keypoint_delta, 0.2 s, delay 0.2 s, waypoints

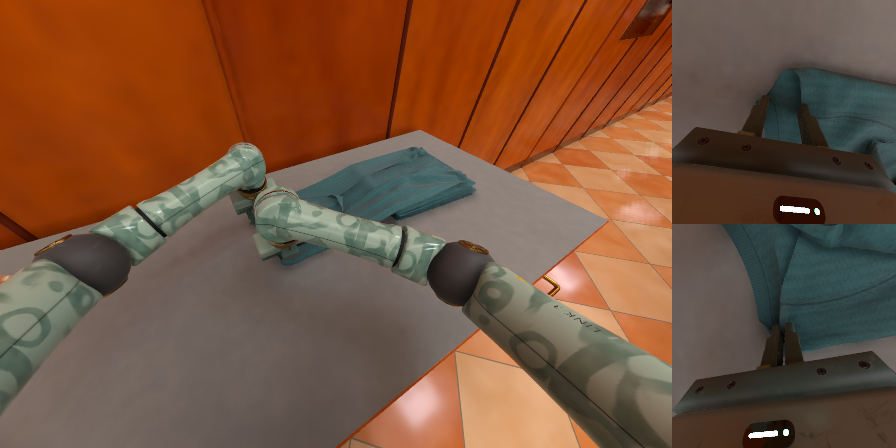R -124 440 343, -15 92 35, 88 -3 47, 5. L -217 442 475, -13 95 27, 87 -2 49, 41. Base. Head 0 45. Camera 1219, 0 71 71, 100 0 0

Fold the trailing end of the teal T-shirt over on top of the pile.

R500503501494500495502501499 L500503500500501500500500500 B500500500
